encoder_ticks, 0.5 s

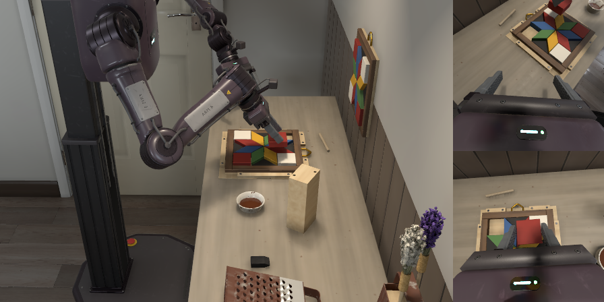R joints 25 30 -40 115 -68 -74 -67, 498 -92 97, 60 3 -80, 5 -100 0, 53. L joints 50 85 -85 132 -21 -12 -115, 396 168 94, 43 -53 -73, -77 -63 0, 110. Torso joints 809. Base. Camera 432 -1502 939, -5 84 -54, 100 5 -2
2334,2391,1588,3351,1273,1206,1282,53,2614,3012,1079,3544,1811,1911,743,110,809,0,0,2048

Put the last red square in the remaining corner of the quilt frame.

2474,2246,1395,3177,1400,1156,1300,43,2615,3011,1079,3545,1810,1910,743,110,809,0,0,2048
